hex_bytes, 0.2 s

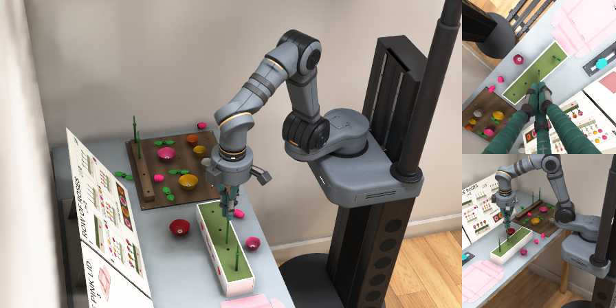R 46 1148 1170, 0 100 1, 26 1 -96, 2. Base. Camera 1332, 3 63 77, 100 -5 0

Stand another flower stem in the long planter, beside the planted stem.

81580883E800800800FFF800800800
